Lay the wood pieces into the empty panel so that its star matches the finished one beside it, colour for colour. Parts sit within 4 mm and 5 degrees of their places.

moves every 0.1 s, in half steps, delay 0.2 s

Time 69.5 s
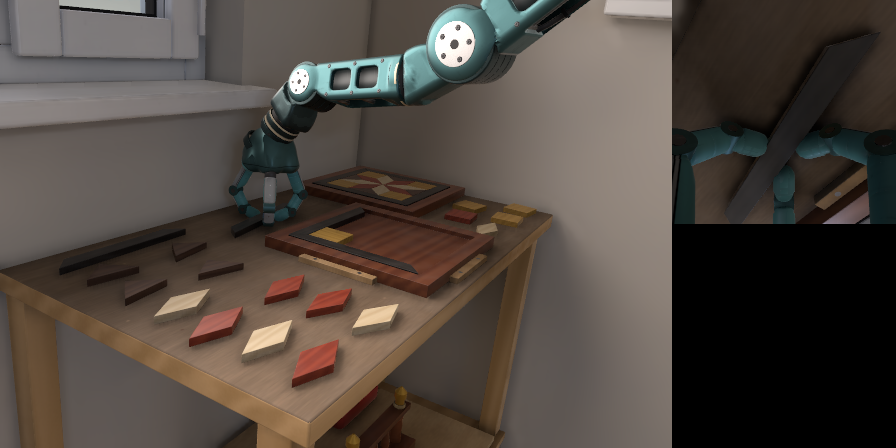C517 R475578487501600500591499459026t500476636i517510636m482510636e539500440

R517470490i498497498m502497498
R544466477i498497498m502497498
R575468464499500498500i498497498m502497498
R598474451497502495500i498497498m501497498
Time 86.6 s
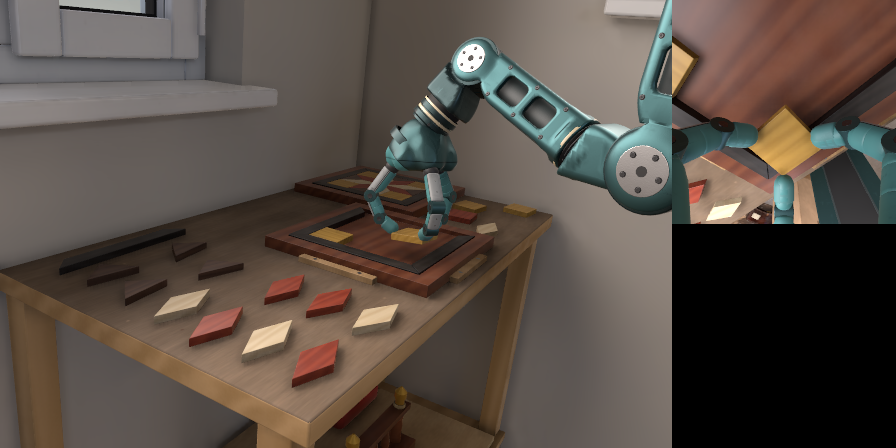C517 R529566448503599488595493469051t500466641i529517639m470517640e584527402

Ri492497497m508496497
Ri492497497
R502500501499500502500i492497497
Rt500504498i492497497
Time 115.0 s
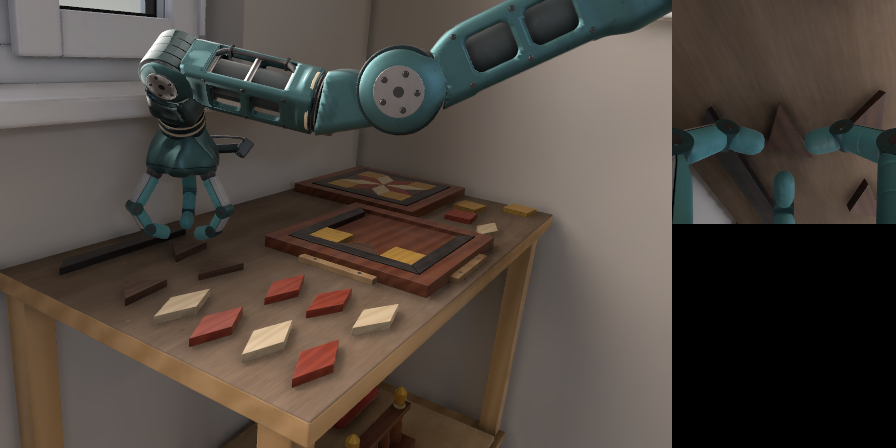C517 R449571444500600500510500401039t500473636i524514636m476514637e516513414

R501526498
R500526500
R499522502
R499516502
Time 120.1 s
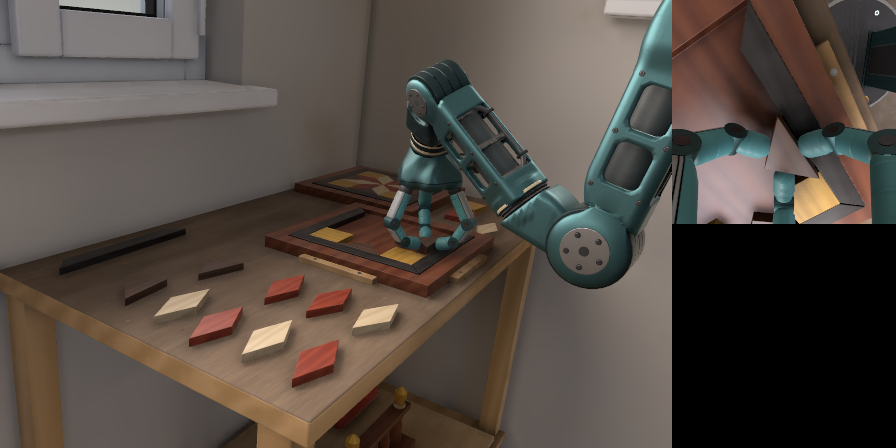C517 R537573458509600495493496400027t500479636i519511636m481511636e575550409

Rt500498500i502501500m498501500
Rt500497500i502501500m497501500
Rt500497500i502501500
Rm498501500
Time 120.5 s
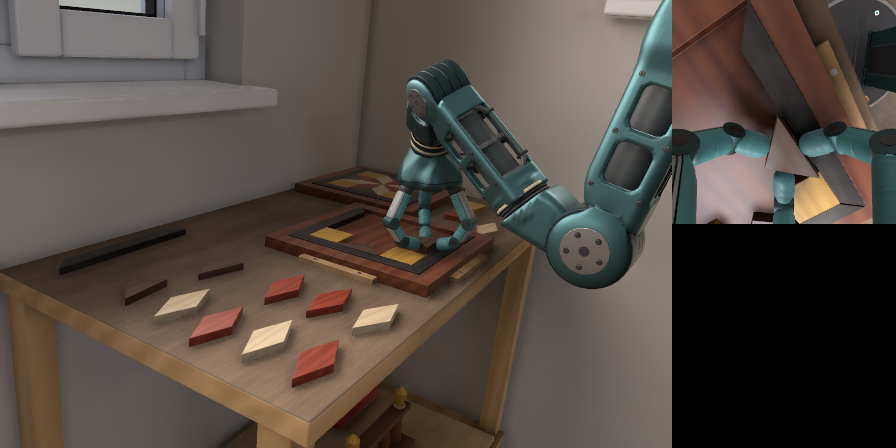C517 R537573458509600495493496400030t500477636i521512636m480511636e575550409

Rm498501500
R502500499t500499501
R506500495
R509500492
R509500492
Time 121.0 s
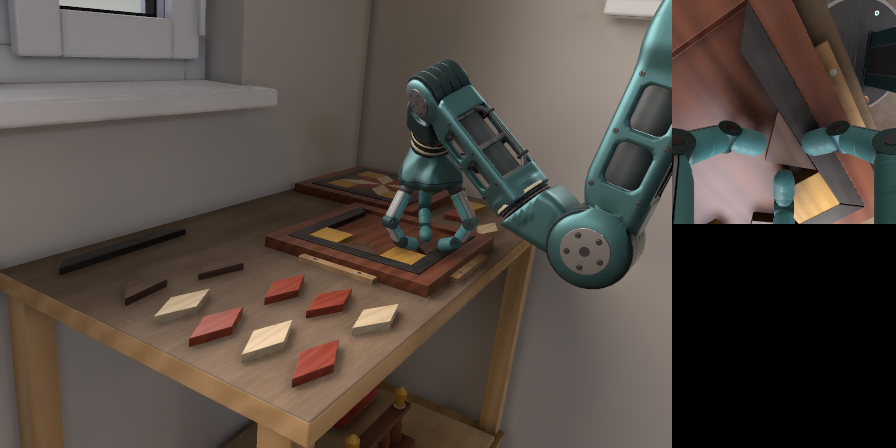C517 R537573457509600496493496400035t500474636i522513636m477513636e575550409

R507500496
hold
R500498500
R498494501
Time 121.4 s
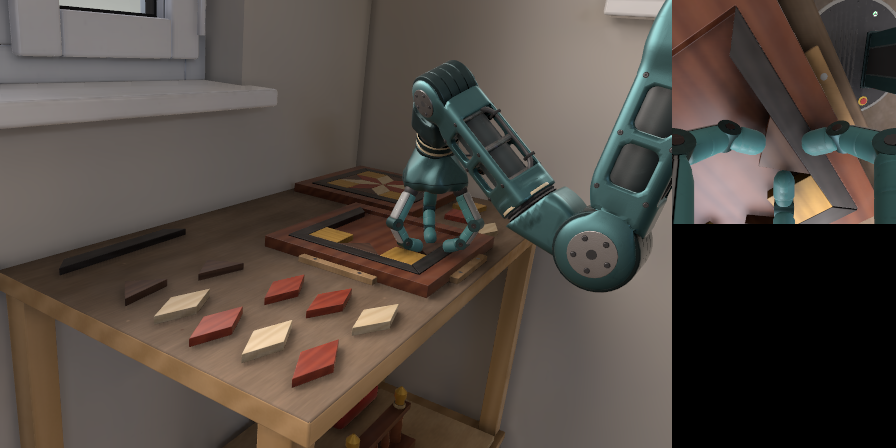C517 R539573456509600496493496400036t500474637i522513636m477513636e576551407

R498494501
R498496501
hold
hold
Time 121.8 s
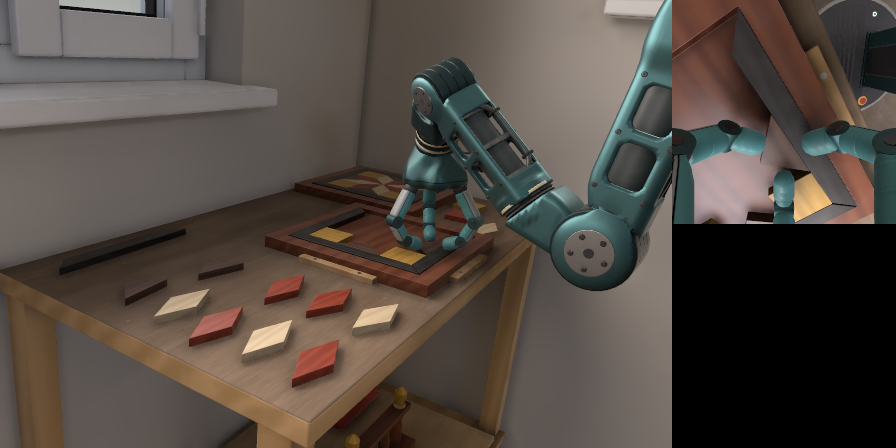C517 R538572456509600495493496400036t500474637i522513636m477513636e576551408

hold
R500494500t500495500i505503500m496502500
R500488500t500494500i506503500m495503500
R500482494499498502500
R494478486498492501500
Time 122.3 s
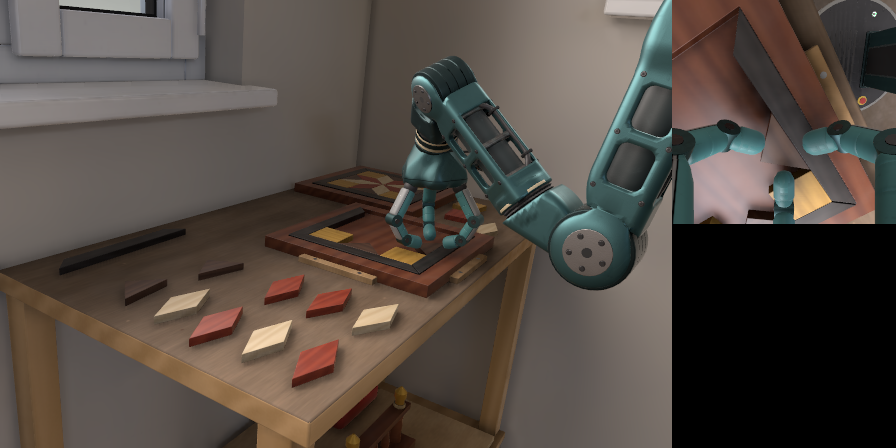C517 R538571456509600495493496400040t500472637i524514636m476514636e575551408

R462478472498476501500
R425480464499458504500
R391486460498446506500
R371490462498442506500
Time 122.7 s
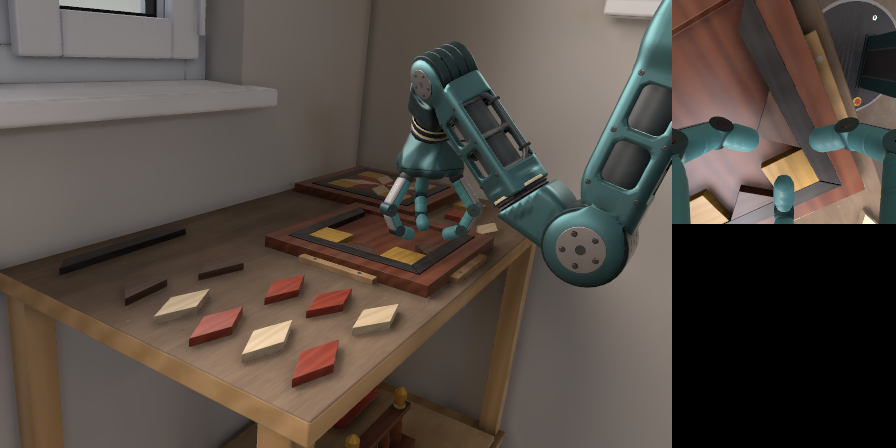C517 R533567453508600496505495400048t500468637i528516636m472516636e573550409

R362494466498444506500
R359496469498448506500
R360498474498454508500
R359500476500458508500
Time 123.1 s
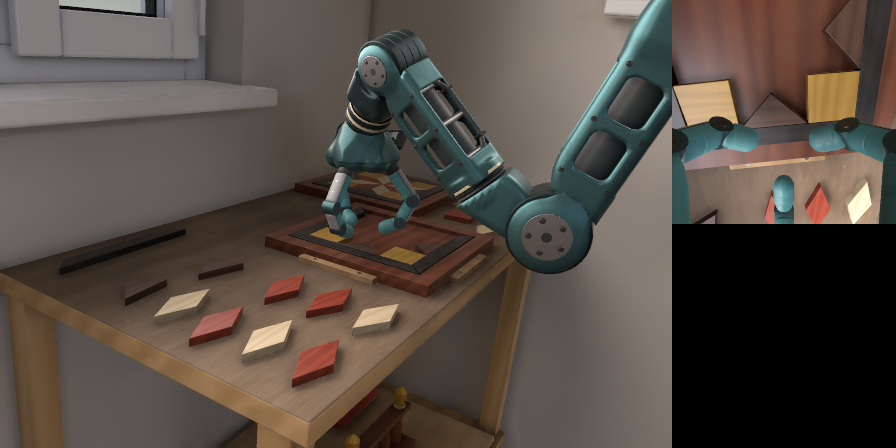C517 R507565445507600498543495410048t500468637i528516636m472516636e562547410

R359502478500460506500
R358504479500462506500
R358506481500466506500
R359508484500470506500
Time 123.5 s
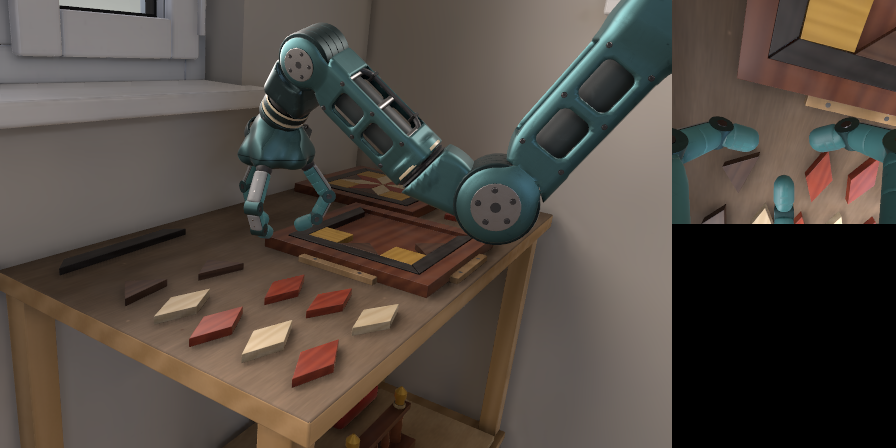C517 R478565439504600499569496427048t500468637i528516636m472516636e546540412

R364512487502474507500
R376514491502478507500
R409514498501486504500
R443512502501492504500
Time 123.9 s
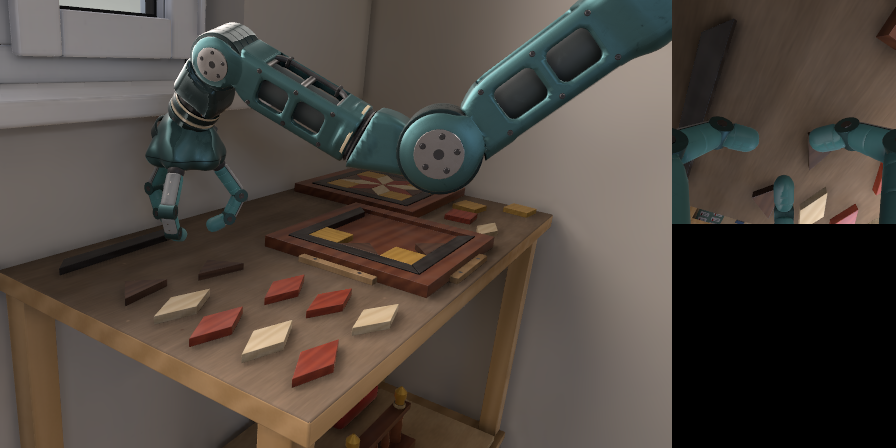C517 R450568436502600500582498443048t500468637i528516636m472516636e528528413

R474510505
hold
hold
hold
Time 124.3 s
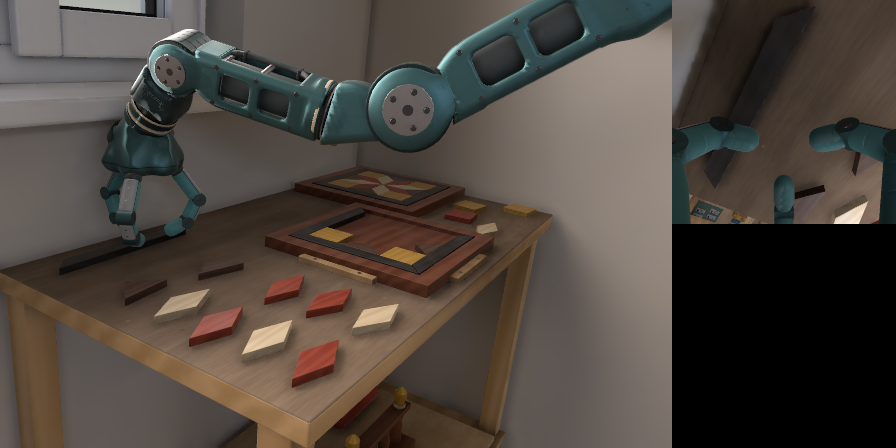C517 R439570436501600501585500448048t500468637i528516636m472516636e519517413

hold
hold
Rt500480509
hold
Rt500481508
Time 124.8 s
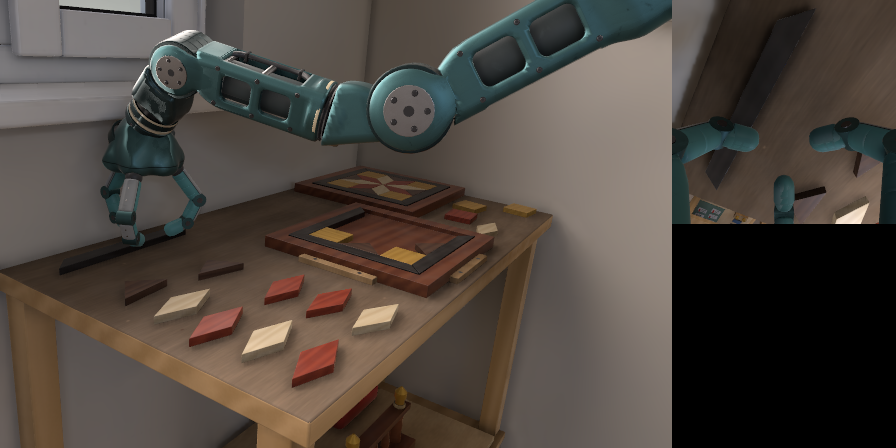C517 R439570436500600501585501448048t500468637i528516636m472516636e519517413

Rt500490504
Rt500494503
Rt500496503
Rt500495503
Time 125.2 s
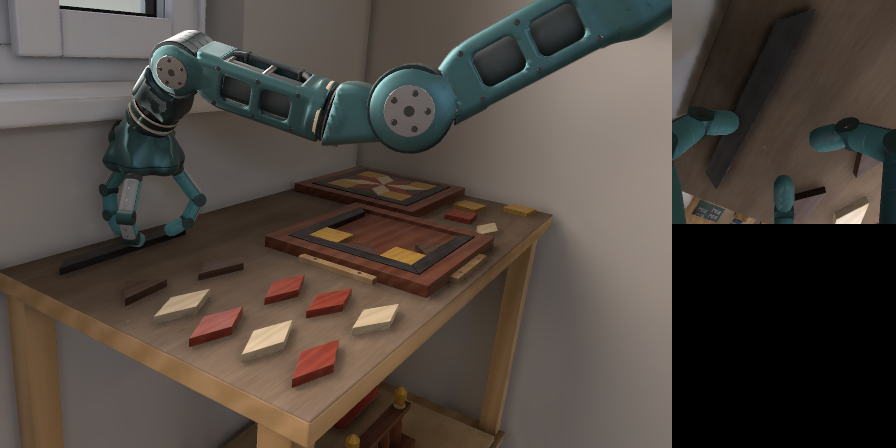C517 R439570436500600501585501448063t500445647i528516636m472516636e519517413

Rt500493503
Rt500492503
Rt500493502
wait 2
R500504500
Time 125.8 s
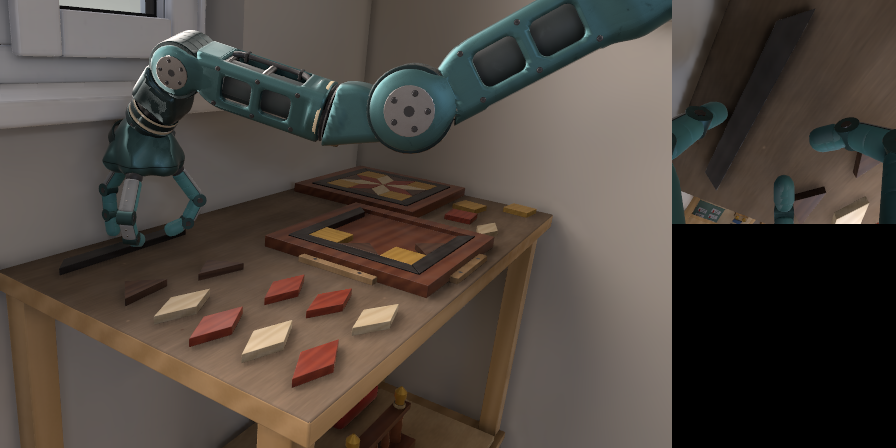C517 R439570436500600501585500448071t500434652i528516636m472516636e519517413

R500510500498500499500
R502516501
R499516502
R500512500
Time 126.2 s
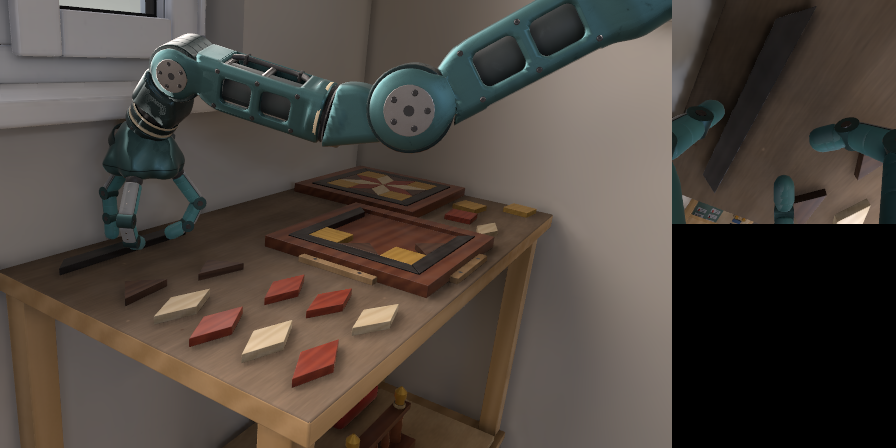C517 R439571436500600500585500448071t500433653i528516636m472516636e519517413

R500506500
R507502496
R515500490
R525500484
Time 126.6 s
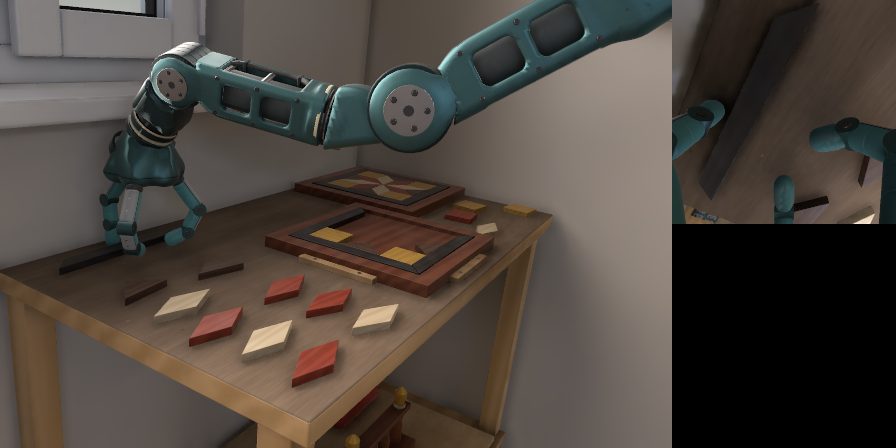C517 R439573436500600500585500448071t500433653i528516636m472516636e519517414

R533500480
R535500479
R535500479
R528500483
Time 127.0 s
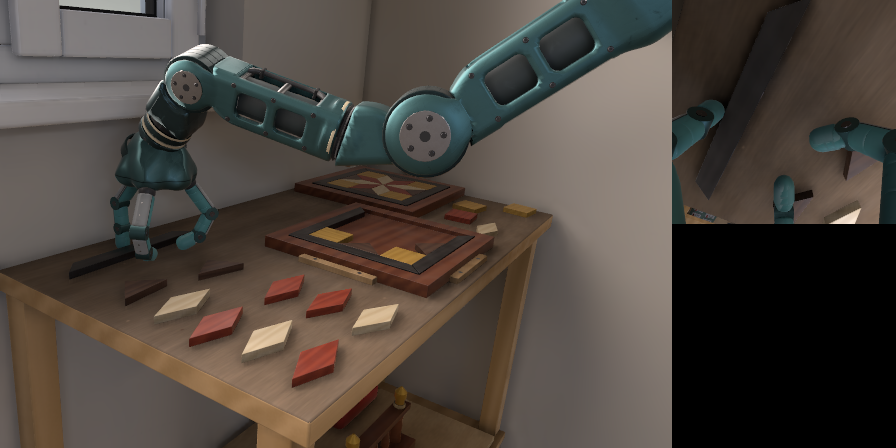C517 R445573433500600500585500448071t500433653i528516636m472516636e523523412

R520502487
R510498493
R502494499
R498484501
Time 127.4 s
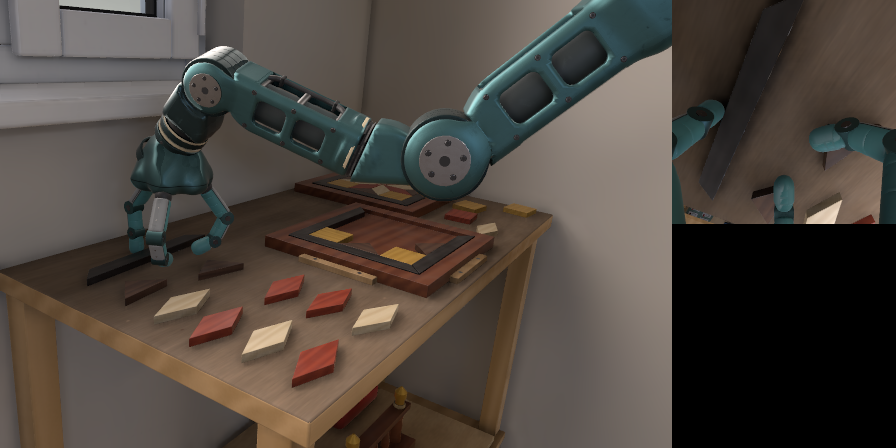C517 R450573430500600500585500448071t500433653i528516636m472516636e529529410

R498478501
hold
R500494500
hold
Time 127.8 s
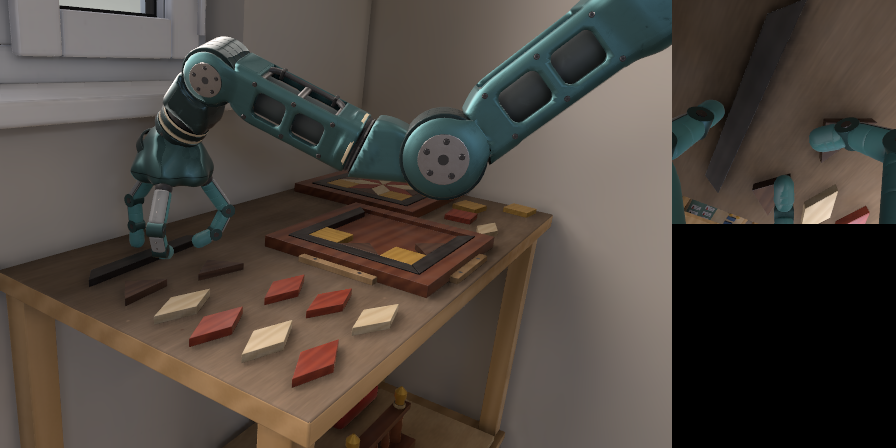C517 R450570430500600500585500448071t500433653i528516636m472516636e528528410

hold
Rt500513500
Rt500528500
Rt500526500
Rt500522500
Rt500515499
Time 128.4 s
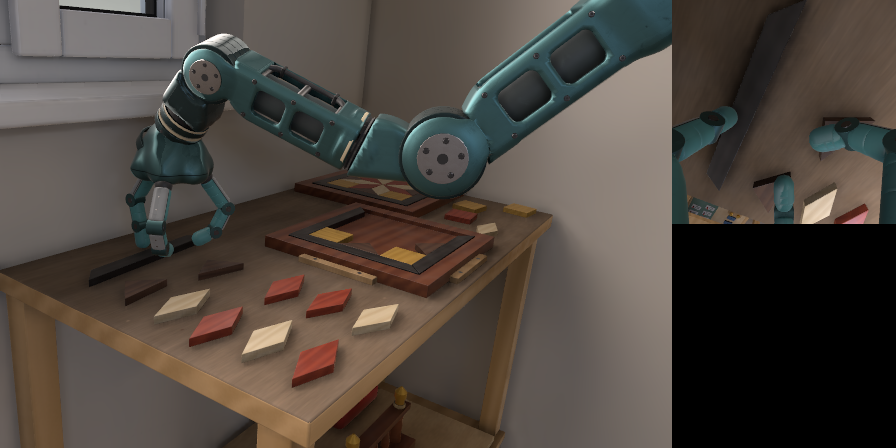C517 R450570430500600500585500448059t500451653i528516636m472516636e528528410

hold
hold
Rt500503500
Rt500503499
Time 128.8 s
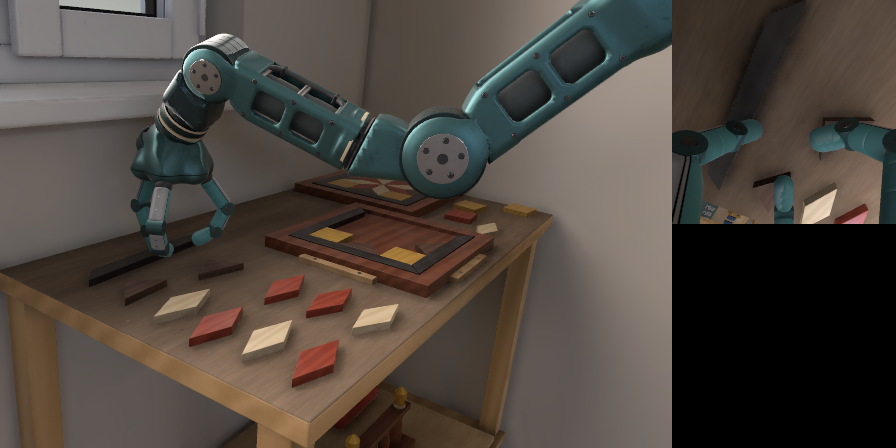C517 R450570430500600500585500448047t500470652i528516636m472516636e528528410

Rt500503498
Rt500503498
Rt500503498
R501498502t500505493i490494500m510494500
R514494510500498500500t500500486i495497500m505497500
R521492521500496500500t500494490i499500500m501500500
R490500541500492500500t500492494
R448508558500492500500t500495498
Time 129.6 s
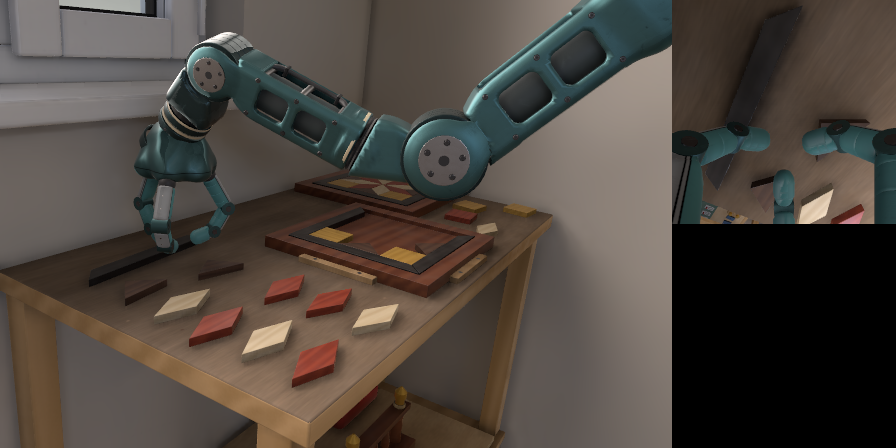C517 R451569431500600500586500448033t500477641i522513637m478513637e529529410

R438510549500494500500
R455510526
R479506508
R493500502
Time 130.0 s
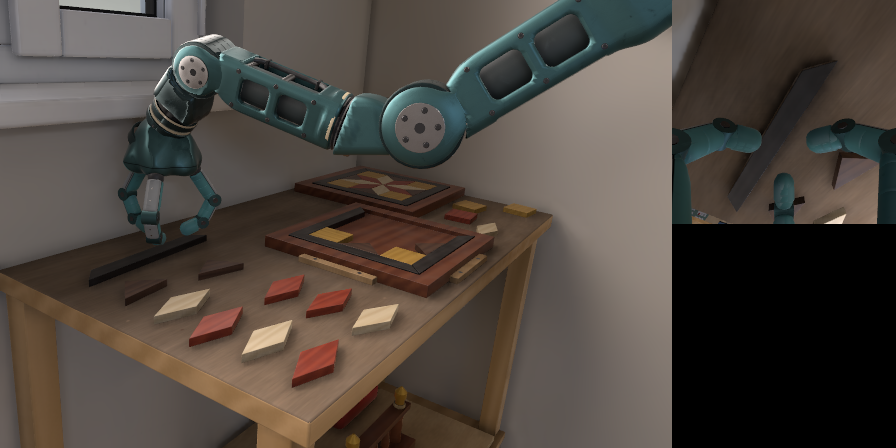C517 R443571440501600499588499453043t500470637i526515637m474515636e523522416

hold
hold
R498500491
R499502481
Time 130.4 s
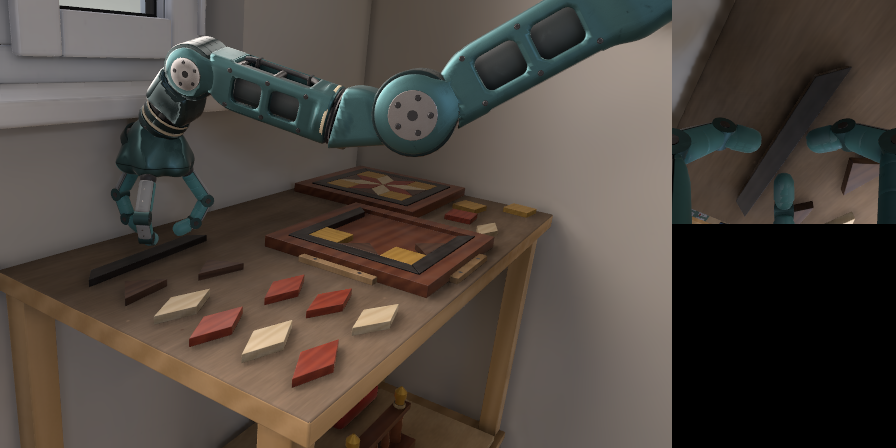C517 R441571441500600500588500453043t500470637i526515637m474515636e521519416

R502502473
R503504474
R501506484
R500510492
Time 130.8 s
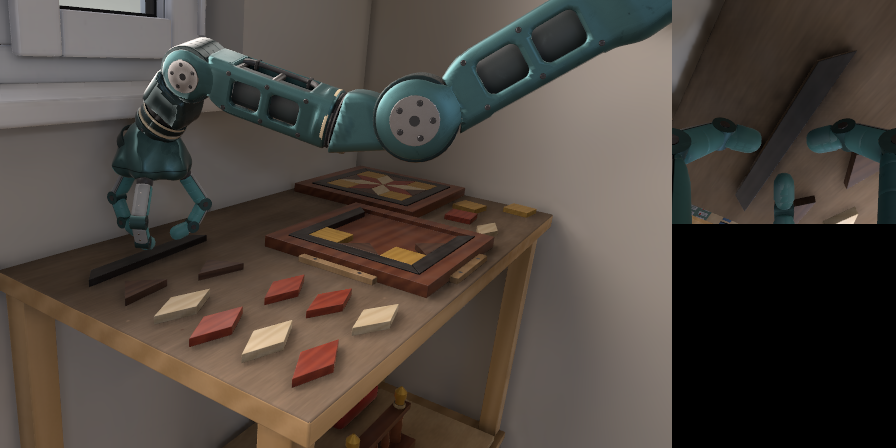C517 R441571437500600500588500453043t500470637i526515637m474515636e521520415

R499510498
R500512500
R500516500
R502520501
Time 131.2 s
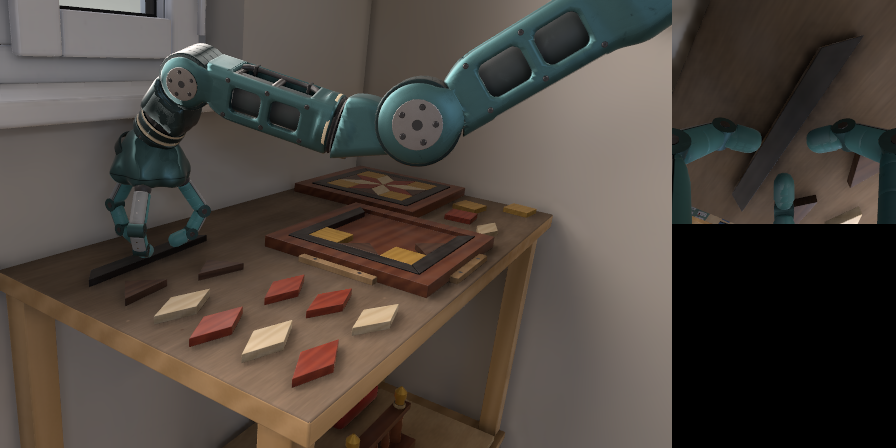C517 R441573435500600500588500452043t500470637i526515637m474515636e521521413

R502520501
R500516500
hold
hold
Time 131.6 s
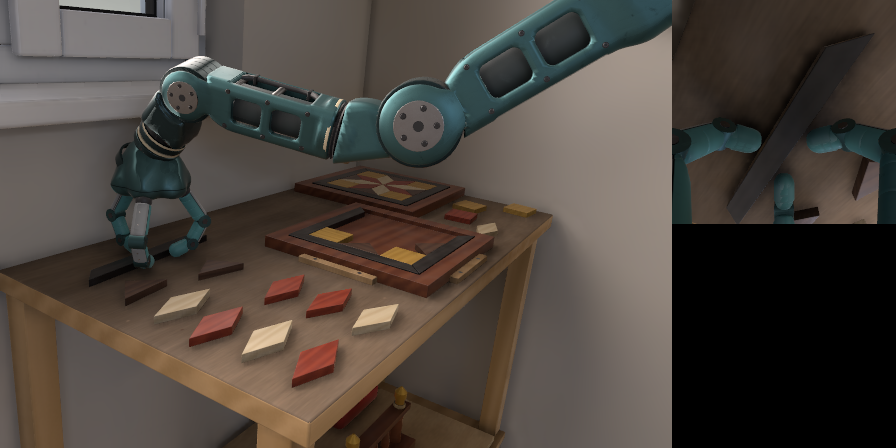C517 R442577435500600500588500453043t500470637i526515637m474515636e522521413

R500500500
hold
Rt500504500i498499500m502499500
Rt500510500i493496500m507496500
Rt500513500i490494500m510494500
Rt500511500i490494500m510494500
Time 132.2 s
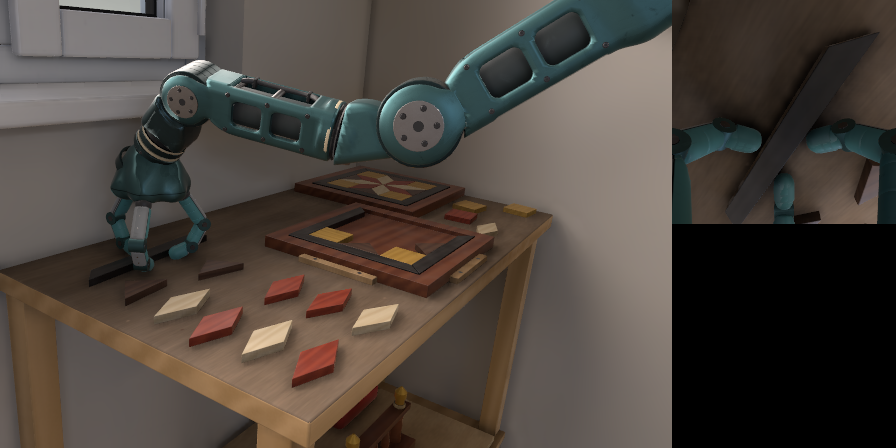C517 R442578435500600500588500453043t500471637i526515636m474515636e522521413

Rt500497499i500500499m500500499
Rt500499496i498499496m502499496
Rt500500496
Rt500505497i496497497m504497497
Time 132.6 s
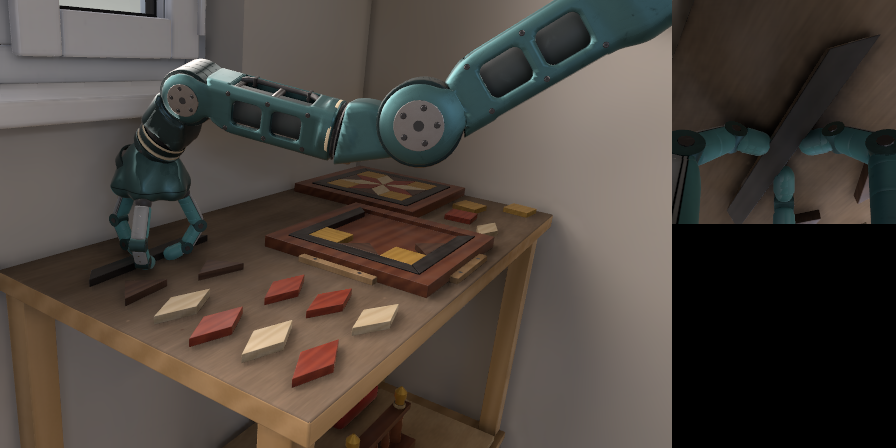C517 R441577435500600500588500453029t500477639i520511638m480512638e522521413

Rt500505499i497498500m503498500
Ri497498500
R500498500t500504499m502498499
R500496500i498498498m502498498
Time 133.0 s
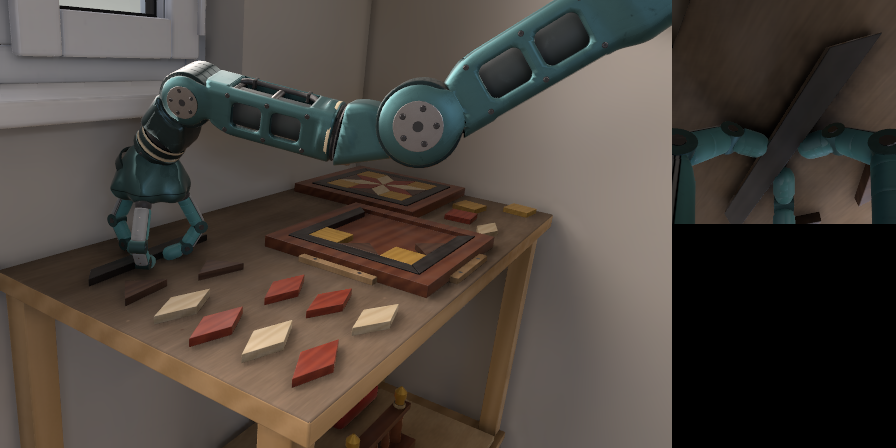C517 R442578435500600500588500453028t500476636i519511635m481511635e522521413

R500490500i498497498m502497498
R500484500
R502476499i498497499m502497499
R509462498i498497499m502497499
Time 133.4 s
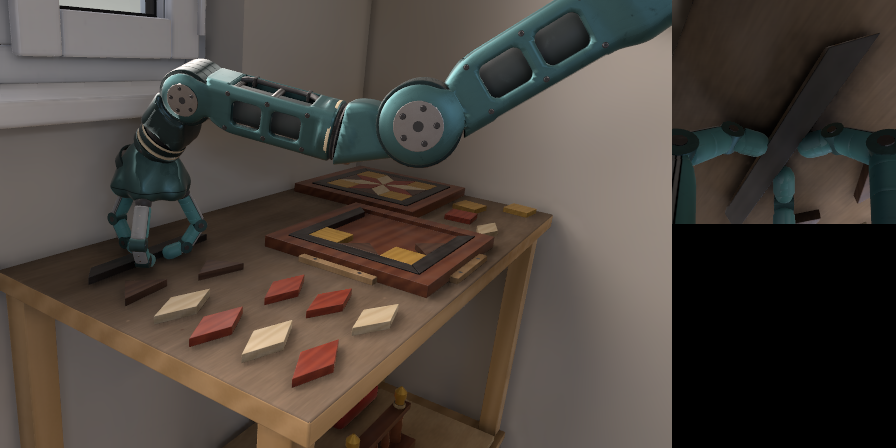C517 R441577435500600500588500453028t500476636i519511636m481511636e522521413

R523450494i498497499m502497499
R543456490i498497498m502497498
R556470485501500498500i498497498m501497498
R551486488i499497498m501497498
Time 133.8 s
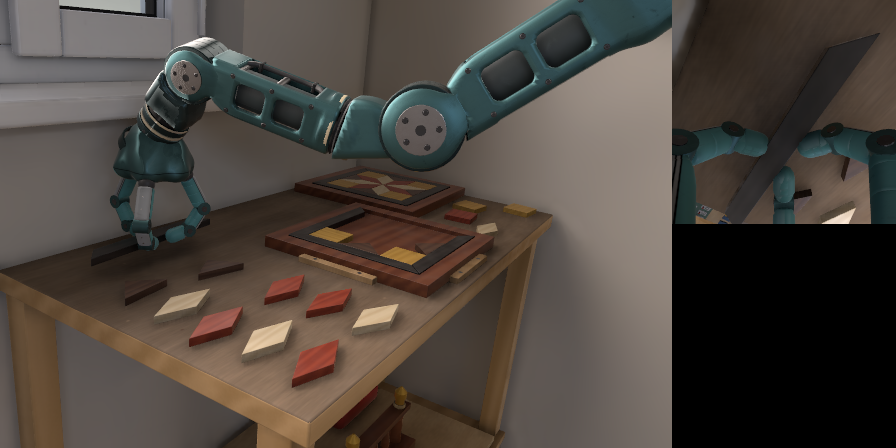C517 R443570435500600500588500453028t500476636i519511636m481511636e523523413

R534498491i499497498m501497499
R516504496i499497498m501497499
Ri499496499m501497499
Ri499496499m501497499
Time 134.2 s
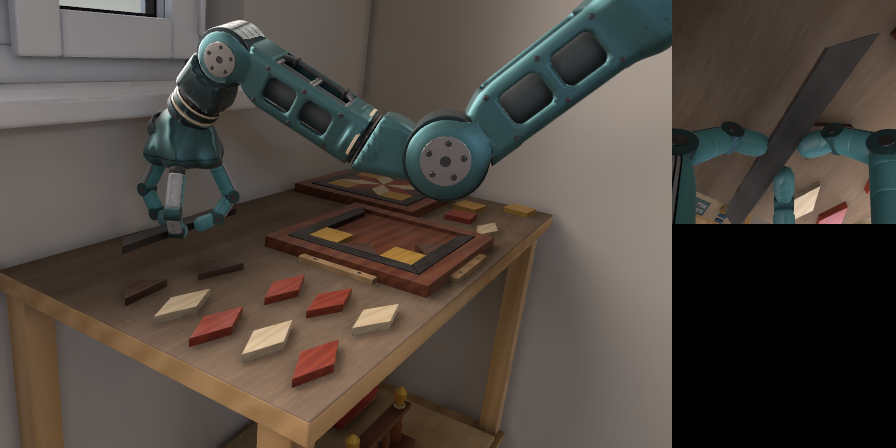C517 R453566432500600500588500452028t500476636i519511636m481511636e530530411

Ri499496499m501497499
Ri499496499m501497499
R502494501i499496499m501497499e502494501
R500482500i499496499m501497499e502484501
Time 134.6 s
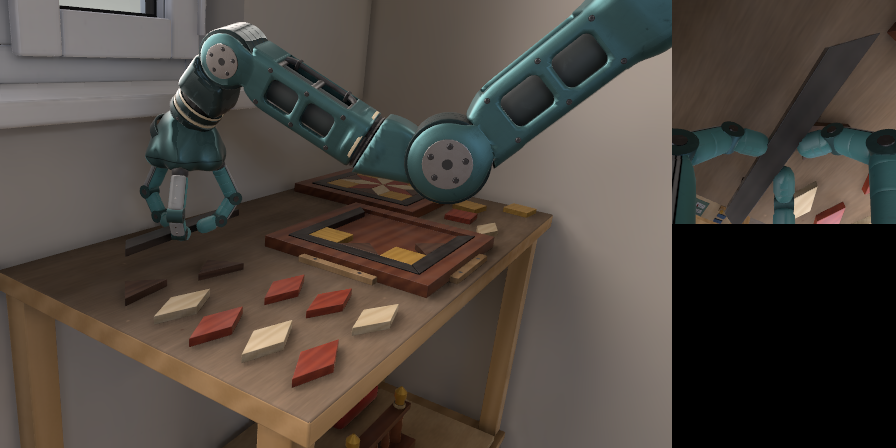C517 R454566432500600500588500453028t500476636i519511636m481511636e530530411

R500468500i499496499m501497499e502470501
R500456500i499496498m501497499e500460500
R500446500i499496498m501497499e498454499
R500448500i499496498m501497499e498456499
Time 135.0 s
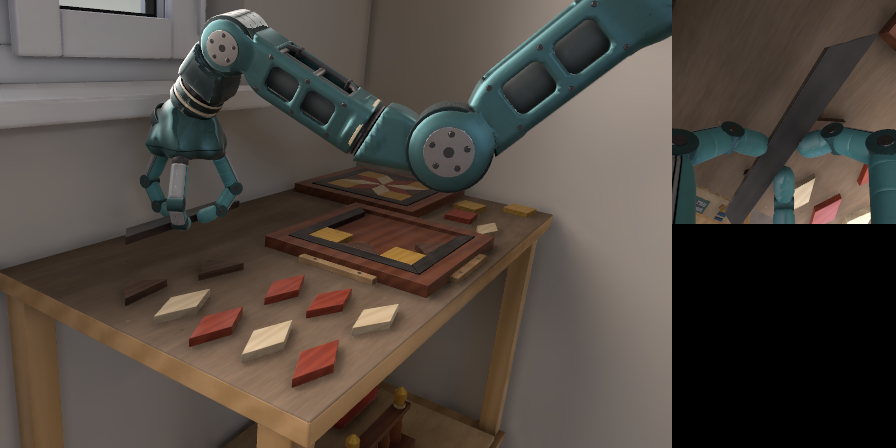C517 R454561432500600500588500452028t500476636i518511636m481511636e530527411

R500456500i499496499m501497499e500458500
R500460500i499496499m501497499e502460501
R500458500i499496499m501497499e502460501
R500460500i499496498m501497499e502460501
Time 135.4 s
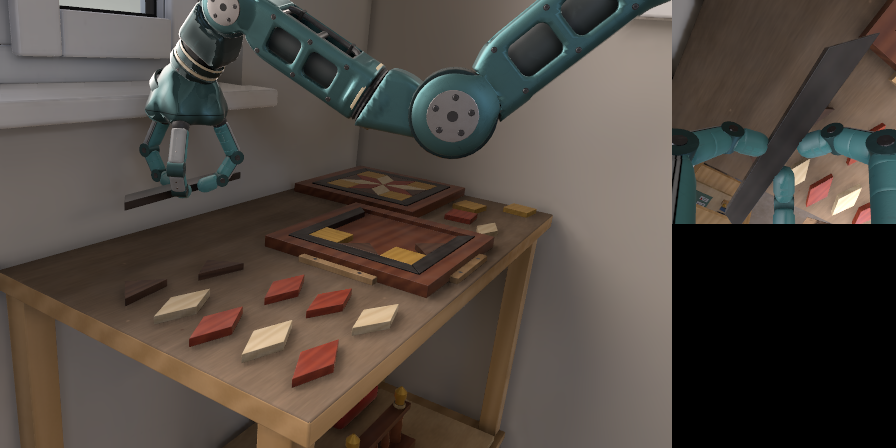C517 R454551432500600500588500453028t500476636i518511636m481511636e530517411

R500458500i499496498m501497499e502458501
R500458500i499496498m501497499e502458501
R500458500i499496499m501497499e502458501
R500460500i499496499m501497499e502458501
